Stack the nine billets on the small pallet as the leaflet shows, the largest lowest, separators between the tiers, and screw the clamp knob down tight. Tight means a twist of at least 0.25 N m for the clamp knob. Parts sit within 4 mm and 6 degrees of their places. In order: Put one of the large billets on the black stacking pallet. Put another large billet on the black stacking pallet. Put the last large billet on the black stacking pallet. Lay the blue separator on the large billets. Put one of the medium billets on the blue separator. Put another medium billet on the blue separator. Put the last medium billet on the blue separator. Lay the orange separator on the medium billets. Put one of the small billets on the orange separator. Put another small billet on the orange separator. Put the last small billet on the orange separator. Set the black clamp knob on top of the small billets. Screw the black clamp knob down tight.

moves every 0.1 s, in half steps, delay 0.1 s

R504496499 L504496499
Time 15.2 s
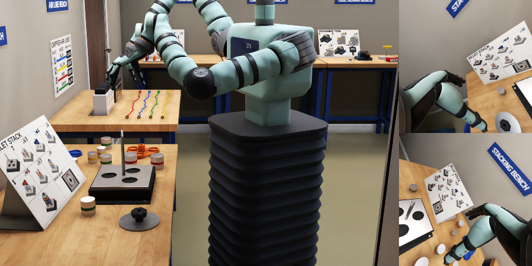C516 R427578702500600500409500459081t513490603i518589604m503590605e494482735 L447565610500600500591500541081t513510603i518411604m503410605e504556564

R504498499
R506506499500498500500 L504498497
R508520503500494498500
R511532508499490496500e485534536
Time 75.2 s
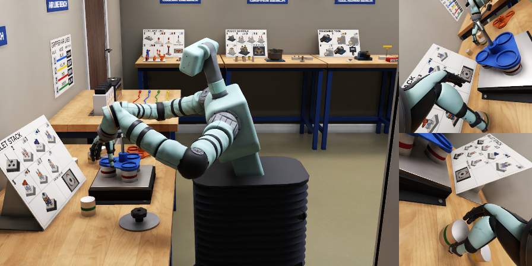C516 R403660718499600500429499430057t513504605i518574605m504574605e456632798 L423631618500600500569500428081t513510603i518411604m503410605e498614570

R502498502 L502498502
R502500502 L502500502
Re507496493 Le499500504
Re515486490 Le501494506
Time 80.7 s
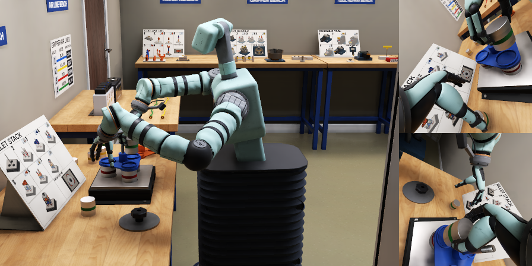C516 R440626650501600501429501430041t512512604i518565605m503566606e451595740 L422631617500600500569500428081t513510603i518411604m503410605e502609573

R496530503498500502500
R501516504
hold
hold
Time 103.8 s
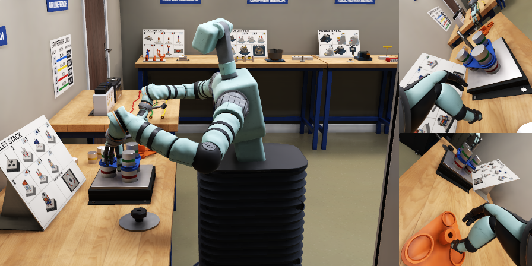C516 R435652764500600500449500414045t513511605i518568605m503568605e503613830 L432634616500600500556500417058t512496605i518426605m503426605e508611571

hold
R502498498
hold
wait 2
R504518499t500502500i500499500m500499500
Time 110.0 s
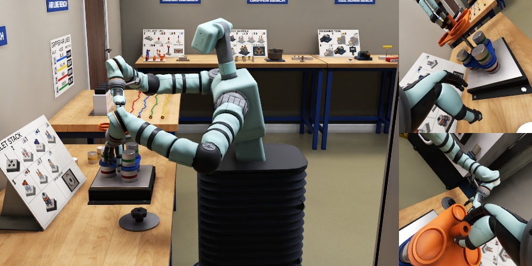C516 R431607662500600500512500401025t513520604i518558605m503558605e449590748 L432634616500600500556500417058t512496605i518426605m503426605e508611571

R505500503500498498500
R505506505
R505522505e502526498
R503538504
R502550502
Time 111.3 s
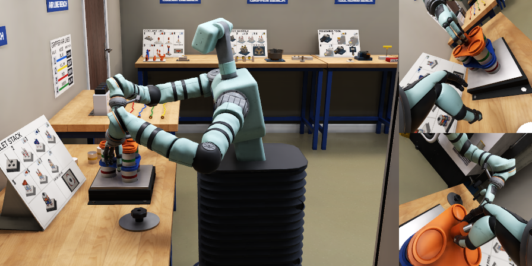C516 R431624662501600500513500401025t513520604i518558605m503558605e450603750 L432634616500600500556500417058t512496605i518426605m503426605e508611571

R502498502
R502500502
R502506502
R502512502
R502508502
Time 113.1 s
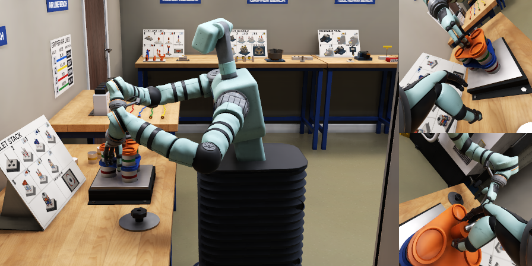C516 R431627662501600500513500401041t513513604i518566605m503566605e451604750 L432634616500600500556500417058t512496605i518426605m503426605e508611571

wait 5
R502482502
R502458502
R501432504500506500500
R501412508500516500500
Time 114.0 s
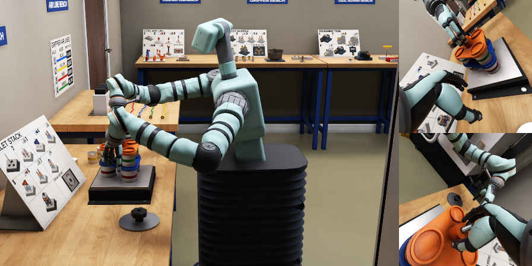C516 R431621662501600500512500401041t513512604i518566605m503566605e450599749 L432634616500600500556500417058t512496605i518426605m503426605e508611571

R501406520500520500500t500495500i500505500m500506500
R499410538500522500500t500494500i500506500
R486438557500526500500
R468480575500528500500
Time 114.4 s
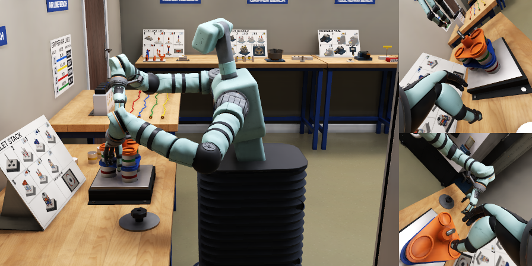C516 R430602668500600500496500400050t513508604i518571605m503571605e449587757 L432634616500600500556500417058t512496605i518426605m503426605e508611571

R453512581500528500500
R440526575500530500500
R433530568500532500500
R430528564500532500500
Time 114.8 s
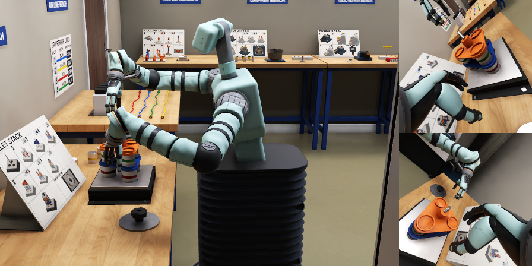C516 R420604682500600499476499403052t513507604i518572605m503572605e449589768 L432634616500600500556500417058t512496605i518426605m503426605e508611571

R433528566500532500500
R437532568502534500500
R441538569502534502500
R446544572500532502500
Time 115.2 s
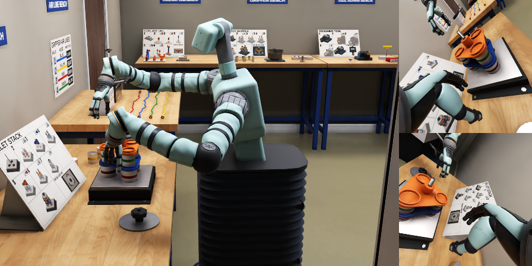C516 R405611697501600499452500412052t513507604i518572605m503572605e451593776 L432634616500600500556500417058t512496605i518426605m503426605e508611571

R454550571500530502500
R460554570500528502500
R464558572500526500500
R469564569500524500500
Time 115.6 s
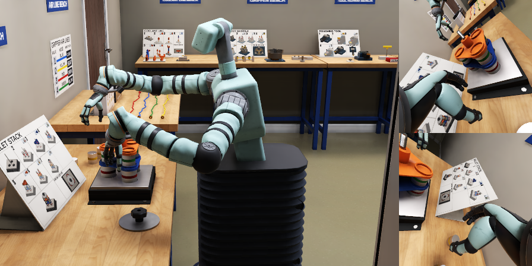C516 R393623712500600499433500426052t513507604i518572605m503572605e454599785 L432634616500600500556500417058t512496605i518426605m503426605e508611571

R477566564502522502500
R482564559502518502500
R486560546500516500500
R493554533500514500500
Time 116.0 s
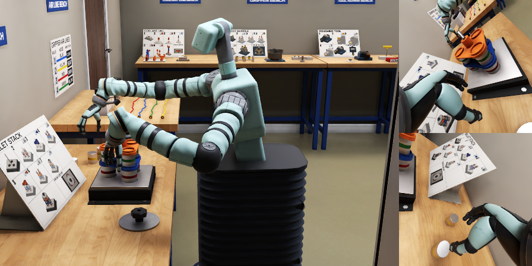C516 R387638727500600500422500438052t513507604i518572605m503572605e458606792 L432634616500600500556500417058t512496605i518426605m503426605e508611571

R497546521500508502500
R499536510
R503522504
hold
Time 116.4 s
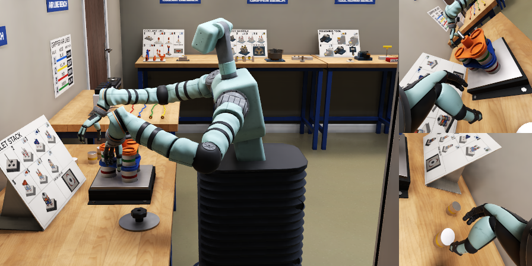C516 R385650731500600500418500443052t513507604i518572605m503572605e460612793 L432634616500600500556500417058t512496605i518426605m503426605e508611571

R502498500500500500500
R502496500
hold
hold
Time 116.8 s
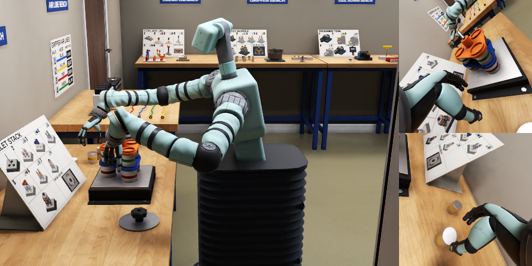C516 R385651731500600500418500443052t513507604i518572605m503572605e460613793 L432634616500600500556500417058t512496605i518426605m503426605e508611571

hold
hold
R502496500
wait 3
R504520501
R504544501
R504552501
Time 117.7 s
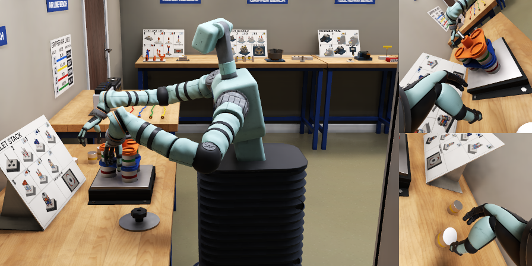C516 R386653731500600500418500443052t513507604i518572605m503572605e460614793 L432634616500600500556500417058t512496605i518426605m503426605e508611571

R504550501
R502540502
R502528502
R502512502
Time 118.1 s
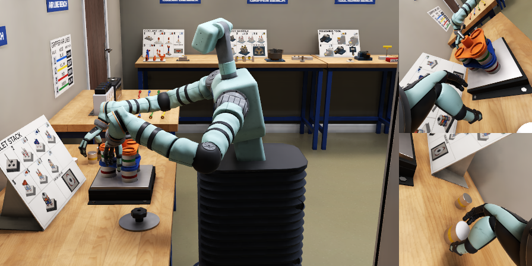C516 R386664731500600500418500443052t513507604i518572605m503572605e462619792 L432634616500600500556500417058t512496605i518426605m503426605e508611571

hold
hold
hold
Rt500507500i500494500m500495500
Rt500513500i500488500m500489500
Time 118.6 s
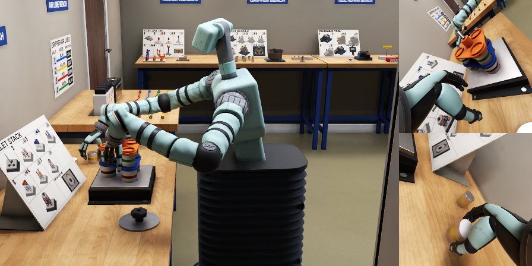C516 R386666731500600500418500443051t513508604i518571605m503571605e462620791 L432634616500600500556500417058t512496605i518426605m503426605e508611571

Rt500513500i500488500m500488500
Rt500510500i500490500m500489500
Rt500502499i499499499m500502500
Rt501508498i499497499m500501499
Rt501514497i499494498m501500499
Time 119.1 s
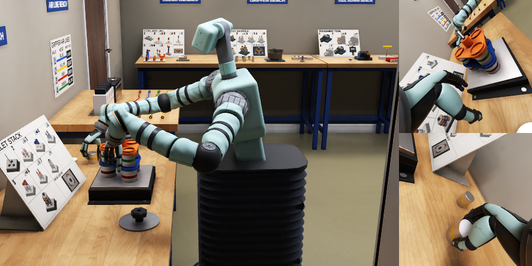C516 R386666731500600500418500443035t513515605i518562605m503563605e462620791 L432634616500600500556500417058t512496605i518426605m503426605e508611571

Rm501498499
Rt501514497i500490498m500495499
Ri500489498m500494499
hold
hold
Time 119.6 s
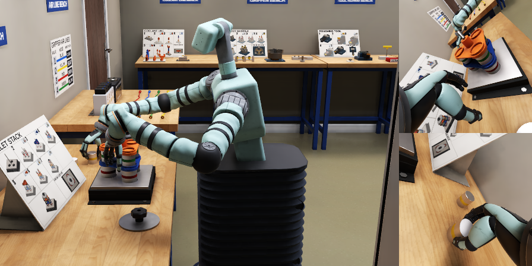C516 R386666731500600500418500443033t513517604i518563605m503563605e462620791 L432634616500600500556500417058t512496605i518426605m503426605e508611571

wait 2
R504484497
R503460492
R506442473
R511434448
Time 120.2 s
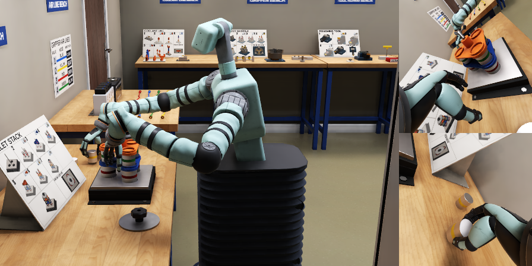C516 R386662730500600500418500443033t513517604i518562605m503563605e461619791 L431634616500600500556500417058t512496605i518426605m503426605e508611571

R514434429
R517434421
R519436423
R521438422
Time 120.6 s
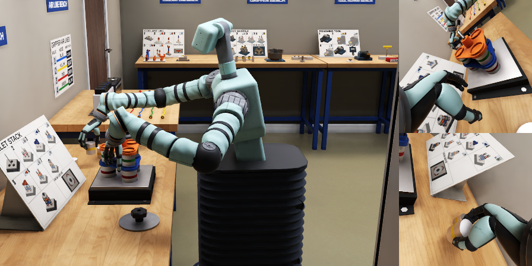C516 R388649716500600500418500443033t513517604i518562605m503563605e456612784 L432634616500600500556500417058t512496605i518426605m503426605e508611571

R525438422
R527438421
R529440421
R531440423
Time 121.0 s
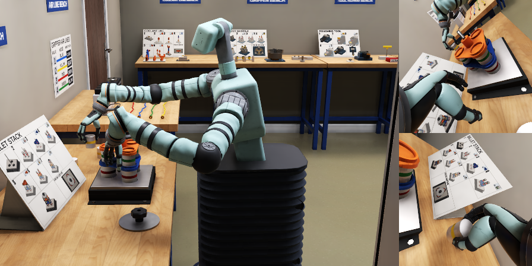C516 R393636698500600500418500443033t513517604i518562605m503563605e451605773 L432634616500600500556500417058t512496605i518426605m503426605e508611571

R534440424
R536442424
R540442426
R544444427
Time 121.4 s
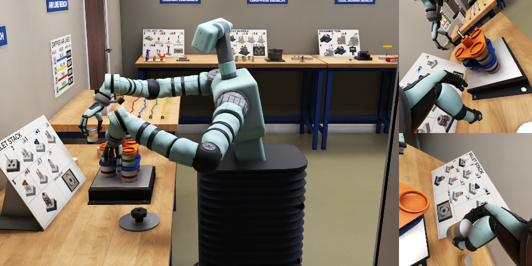C516 R401622678500600500418500443033t513517604i518562605m503563605e449595756 L432634616500600500556500417058t512496605i518426605m503426605e508611571

R548444428
R553446432
R561448435
R566452440
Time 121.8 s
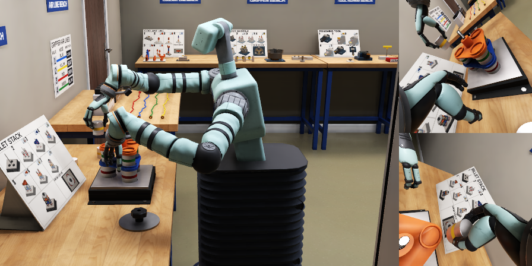C516 R412611661500600500418500443033t513517604i518562605m503563605e450586743 L432634616500600500556500417058t512496605i518426605m503426605e508611571

R575462447
R585474458
R583498472
R571530490
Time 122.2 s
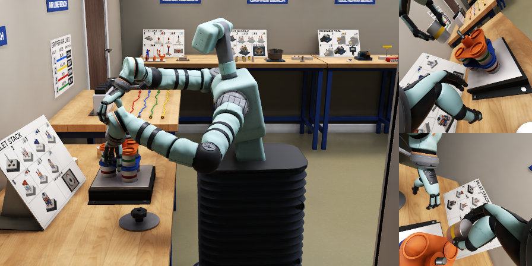C516 R427604651499600500418500443033t513517604i518562605m503563605e453581736 L432634616500600500556500417058t512496605i518426605m503426605e508611571

R551550501
R527554504
R510548503
R504536501
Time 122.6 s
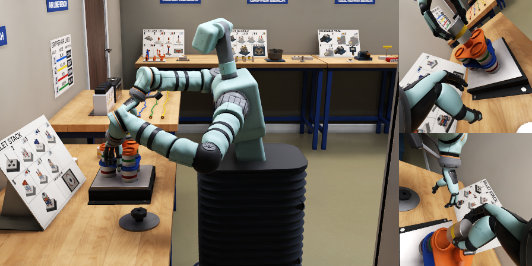C516 R438614649499600500418499443033t513517604i518562605m503563605e452585736 L432634616500600500556500417058t512496605i518426605m503426605e508611571

R505520503
R503506504
hold
hold
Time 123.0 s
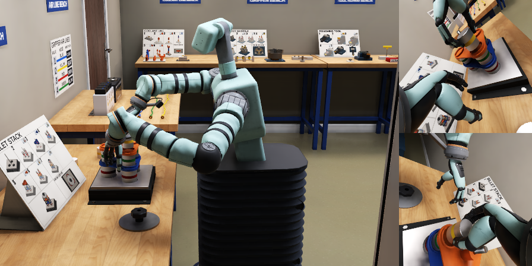C516 R438620649500600500418500443033t513517604i518562605m503563605e452589737 L432634616500600500556500417058t512496605i518426605m503426605e508611571

hold
R505500503
R505506503
R505512503
R505516503
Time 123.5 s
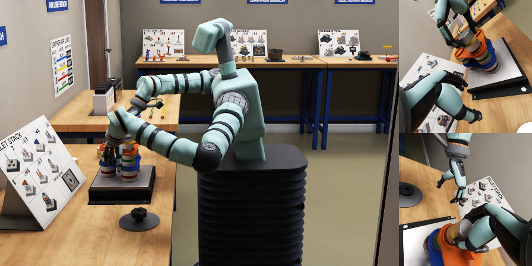C516 R439622649500600500418500443033t513517604i518562605m503563605e452589737 L432634616500600500556500417058t512496605i518426605m503426605e508611571

R502510502
hold
hold
Rt500511498i499493499m500496499
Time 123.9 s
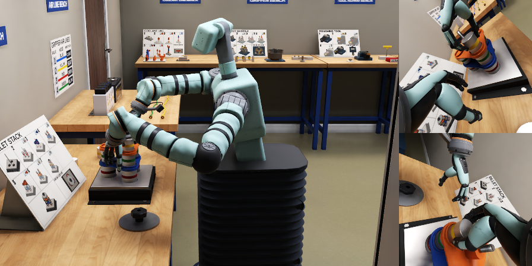C516 R439624649500600500418500443035t513515604i518563605m503563605e452591737 L432634616500600500556500417058t512496605i518426605m503426605e508611571

Rt500504500i500498500m500499500
Rt500499500i500501500m500501500
Rt500499500i500501500
Rt500498500i500502500m500502500
R503498504t500498500i500502500m500503500
Rt500494500i500506500m500506500
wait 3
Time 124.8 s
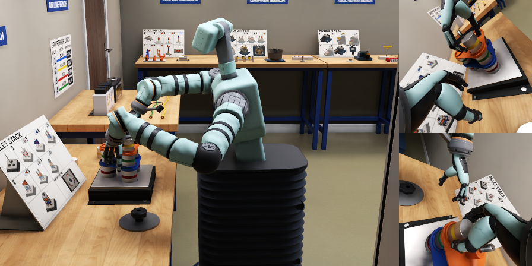C516 R439624650500600500418500443046t513510604i518568605m503569605e452591737 L432634616500600500556500417058t512496605i518426605m503426605e508611571

Ri499501500
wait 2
Rm500501500
R502492502
R502470502
R501446506
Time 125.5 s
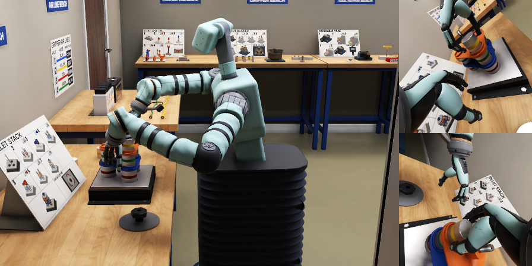C516 R439623649500600500418500443050t513508604i517570605m503571605e452591737 L432634616500600500556500417058t512496605i518426605m503426605e508611571

R491430520500502500500
R479428537498502498500
R464460562498502498500e487498552
R451496580496504499500t500498500i500502500m500501500e484526571
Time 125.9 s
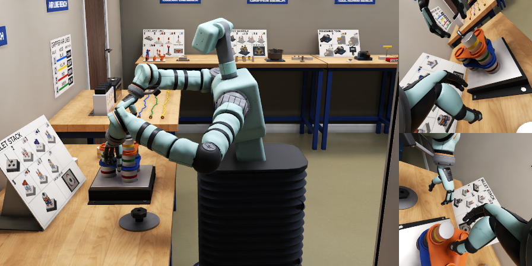C516 R435610655500600499417500444050t513508604i517570605m503571605e451583741 L432634616500600500556500417058t512496605i518426605m503426605e508611571

R443518583495506497500e488538574
R443530579495508495500
R442534573493510495500
R437538572491512495500
